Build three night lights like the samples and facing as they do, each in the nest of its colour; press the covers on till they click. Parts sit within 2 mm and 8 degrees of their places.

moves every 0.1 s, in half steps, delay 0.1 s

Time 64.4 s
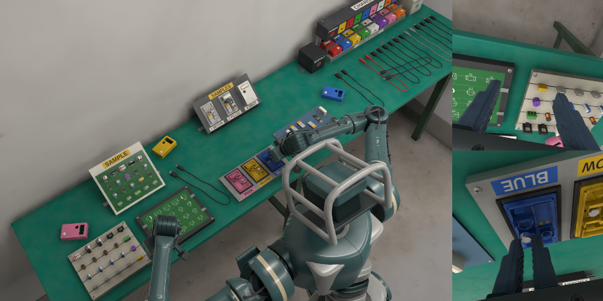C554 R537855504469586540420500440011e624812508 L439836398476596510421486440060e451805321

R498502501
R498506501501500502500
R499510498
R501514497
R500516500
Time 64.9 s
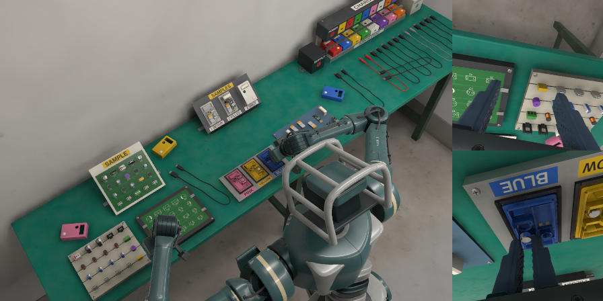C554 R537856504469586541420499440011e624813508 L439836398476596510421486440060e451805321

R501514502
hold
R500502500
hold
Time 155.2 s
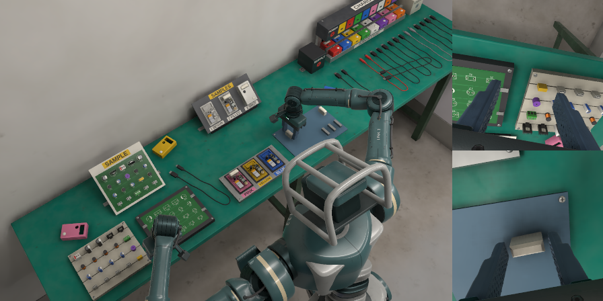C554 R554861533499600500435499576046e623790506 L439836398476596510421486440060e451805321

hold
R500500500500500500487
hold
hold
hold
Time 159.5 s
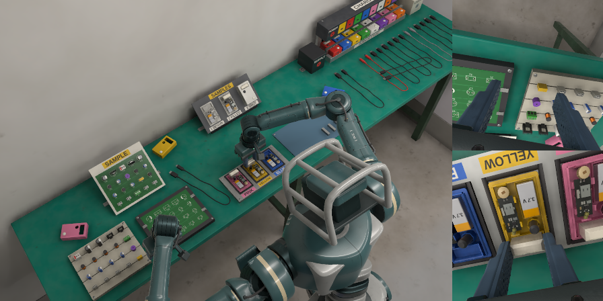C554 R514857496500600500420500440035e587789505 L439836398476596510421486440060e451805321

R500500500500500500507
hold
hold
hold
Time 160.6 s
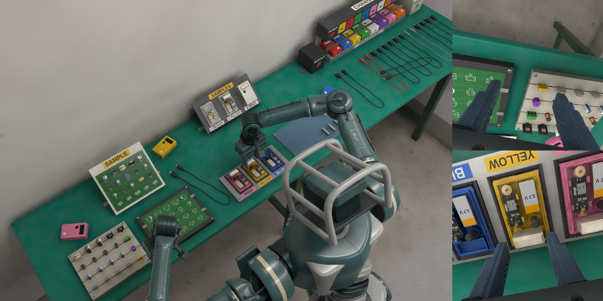C554 R515851498500600500418500443042e591785504 L439836398476596510421486440060e451805321

R575470563500534500500
R589482575500550500500e588494508
R591490579500562500500e584496503
R593494580500564500500e585502500
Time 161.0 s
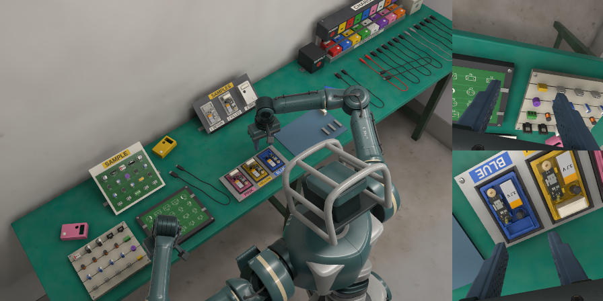C554 R533846513499600500403499475046e608784506 L439836398476596510421486440060e451805321

R597496582500560500500e582508497
R597498582500554500500e574512494
R597500582499552498500e564512492
R597502582501550497500
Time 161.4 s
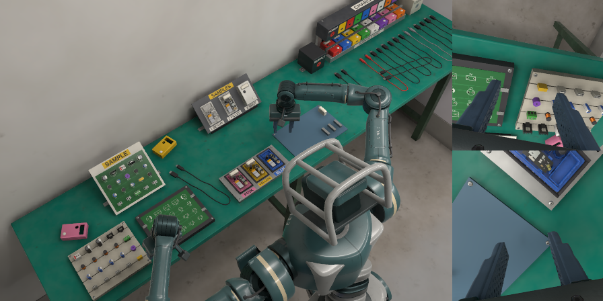C554 R553845531499600499401499516046e624786505 L439836398476596510421486440060e451805321

R597504582502552499500
R594508581502554499500
R594512581500558500500
R591518579502558499500e525510493
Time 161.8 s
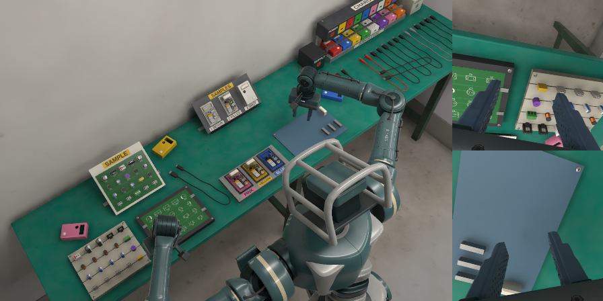C554 R571846546499600500412499548046e634790503 L439836398476596510421486440060e451805321

R586524572502554499500
R573532562502542499500
R559540551500528500500
R538540532500518500500
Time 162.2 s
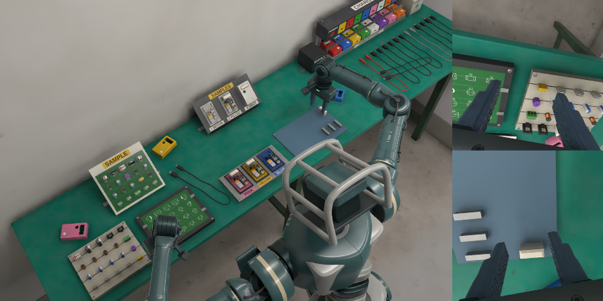C554 R587852560499600500434499575046e636793503 L439836398476596510421486440060e451805321

R518532516502512499500
R504518505502506499500
hold
hold
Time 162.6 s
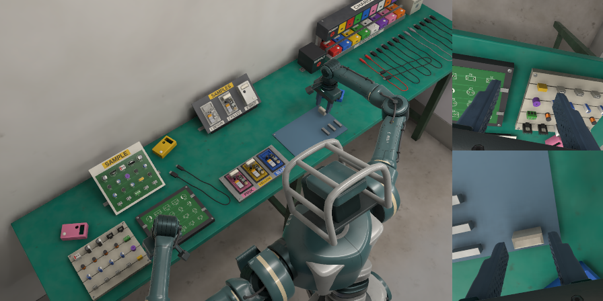C554 R591857563499600500440499580046e636795503 L439836398476596510421486440060e451805321

hold
R500506500
R501514502500502500500
R501520502
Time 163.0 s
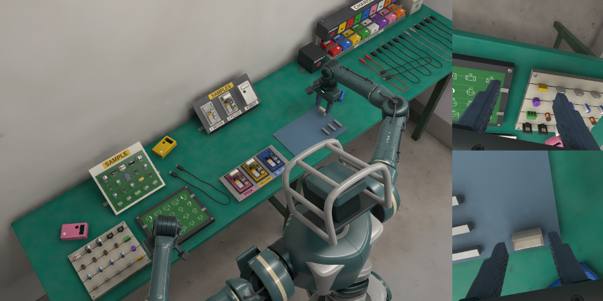C554 R591859564499600500440499580046e636795503 L439836398476596510421486440060e451805321

R498520501
hold
R500504500
hold
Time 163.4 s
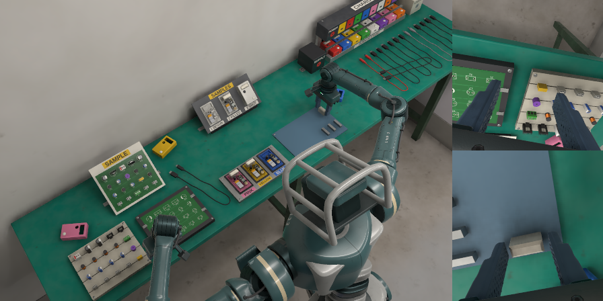C554 R591861564499600500440499580046e636796504 L439836398476596510421486440060e451805321

hold
hold
R500500500500500500487
hold
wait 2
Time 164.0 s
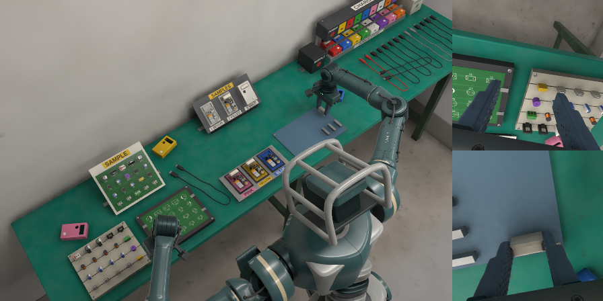C554 R591861564499600500440499580035e636796504 L439836398476596510421486440060e451805321

hold
R500500500500500500497
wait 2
R500488500
R497472499500498500500
R491450495500490500500e498476496
R482436484499480498500
R461436465500470500500
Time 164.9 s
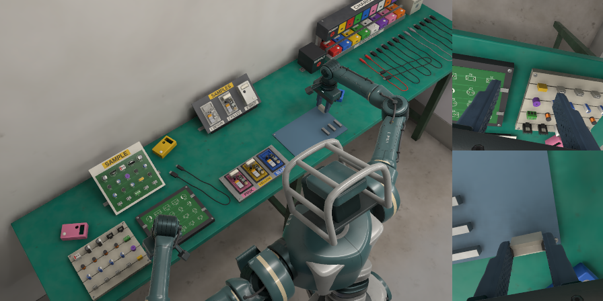C554 R589852562499600500435499576035e636792503 L439836398476596510421486440060e451805321

R439450446500460500500
R422464431500446500500
R415476424500434500500e482484503
R411486421498432501500e474480505
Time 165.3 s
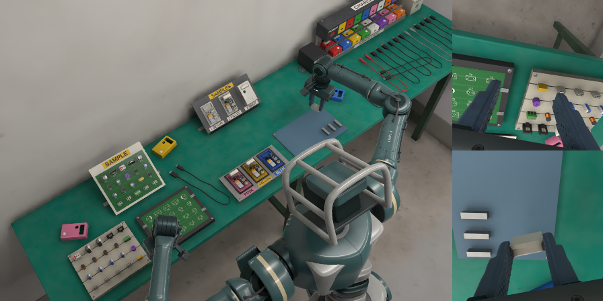C554 R577845551499600501415499553035e635789503 L439836398476596510421486440060e451805321

R411492421498438501500e466480506
R409496420498440501500
R408498418500440500500
R411500419500436500500
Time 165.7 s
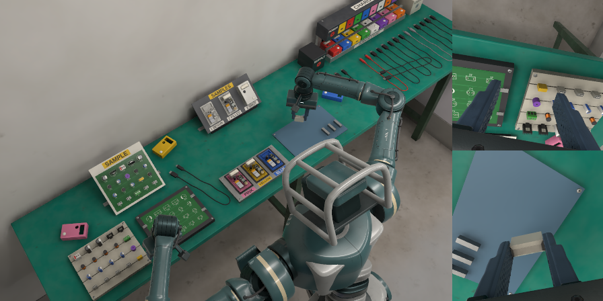C554 R556843532499600500400499504035e626786504 L439836398476596510421486440060e451805321

R411504421498432501500e439488509
R416506427498428501500e438490507
R423508433498430501500e439494505
R432514438498448501500e442500503
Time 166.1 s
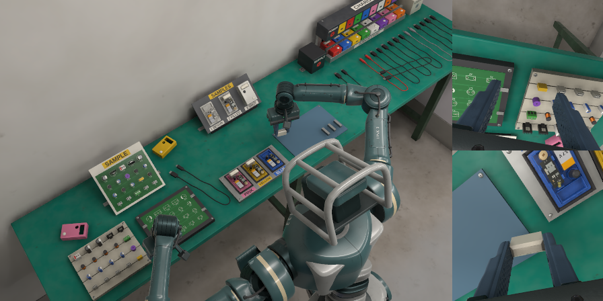C554 R539844516500600500411500455035e613784506 L439836398476596510421486440060e451805321

R439520446498470501500e446502501
R460522463500484500500
R479522481501488502500
R493514494
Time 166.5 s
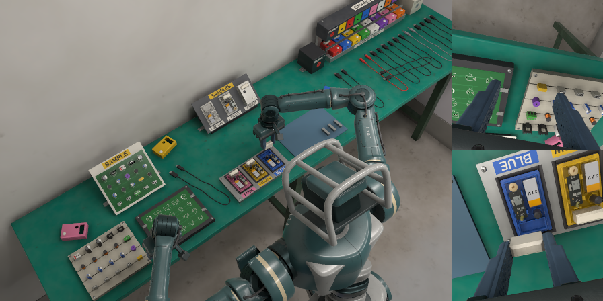C554 R530848508500600500419500441035e605785506 L439836398476596510421486440060e451805321

R499506498
hold
hold
R501508502
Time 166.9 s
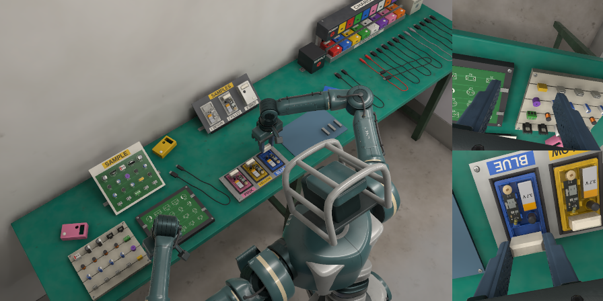C554 R529849508499600500420499440035e605785506 L439836398476596510421486440060e451805321

R501516502
R501524502
R501528502499500498500
R500528500
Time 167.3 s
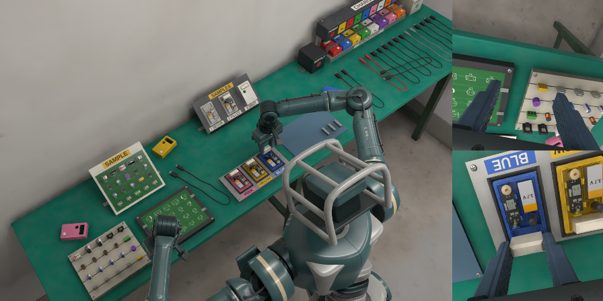C554 R530854508500600499420499440035e604787507 L439836398476596510421486440060e451805321

R500524500
R500518500
R500514500
hold
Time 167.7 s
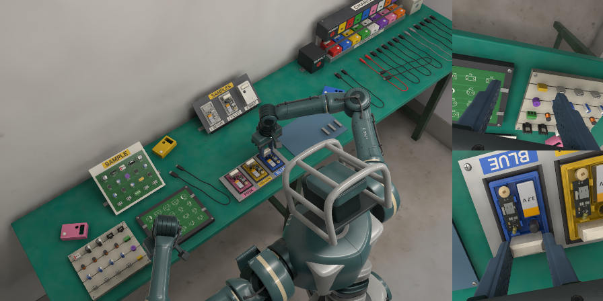C554 R529858508500600499420499440035e604789507 L439836398476596510421486440060e451805321

hold
hold
R500500500500500500507
hold
hold
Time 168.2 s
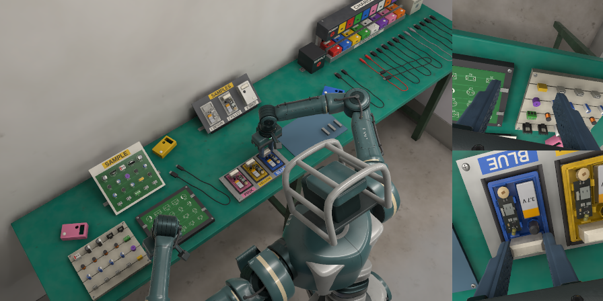C554 R529858508500600499420499440042e603789507 L439836398476596510421486440060e451805321

hold
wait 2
R500490500
R500480500
R500472500
